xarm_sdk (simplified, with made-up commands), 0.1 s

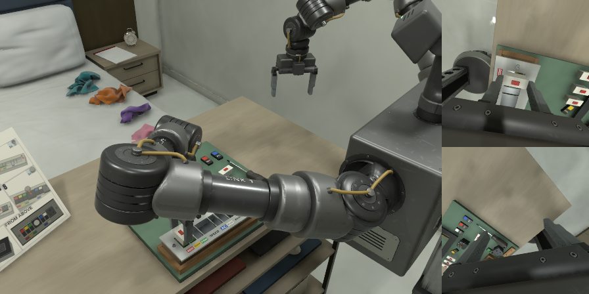R 510 -189 251, 0 0 -100, -62 -78 0, 110. L 420 368 102, 0 0 -100, 100 -7 0, 49. Base. Camera -124 779 848, 57 -58 -59, -71 -70 0
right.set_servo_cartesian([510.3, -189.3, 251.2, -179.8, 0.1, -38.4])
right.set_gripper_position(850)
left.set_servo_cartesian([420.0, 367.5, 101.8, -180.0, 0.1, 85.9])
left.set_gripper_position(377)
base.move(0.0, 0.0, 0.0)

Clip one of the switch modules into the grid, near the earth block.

right.set_servo_cartesian([510.5, -189.4, 251.0, -179.8, 0.1, -38.4])
left.set_servo_cartesian([420.3, 367.7, 98.7, -180.0, 0.1, 86.0])
left.set_gripper_position(300)
base.move(-0.1, 0.0, 0.0)
